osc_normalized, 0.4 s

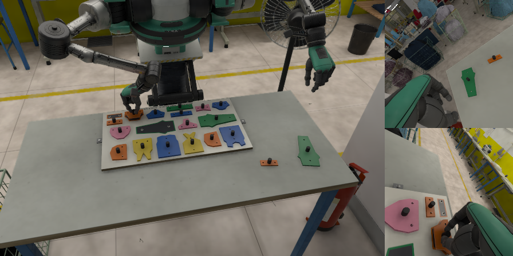R 315 -194 34, 0 0 -100, -58 -81 0, 2, tips 15 35 124, 16 58 126, 7 45 63, -10 43 56, -22 41 51. L 468 447 174, 0 0 -100, -100 -8 0, 12, tips 15 -27 125, 15 -66 126, 7 -43 74, -10 -40 66, -21 -39 59. Base. Camera 1261 -135 783, -72 14 -68, 19 98 0

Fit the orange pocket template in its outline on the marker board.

[-0.005, -0.009, -0.023, 0.000, 0.000, 0.000, 1.00, 0.000, 0.000, 0.000, 0.000, 0.000, 0.000, 0.000, 0.000, 0.000, 0.000, 0.000, 0.000, 0.000, 0.000, 0.000, 0.000, 0.000, 0.000, 0.000, 0.000, 0.000, 0.74, 0.000, 0.000, 0.000, 0.000, 0.000, 0.000, 0.000, 0.000, 0.000, 0.000, 0.000, 0.000, 0.000, 0.000, 0.000, 0.000, 0.000, 0.000]
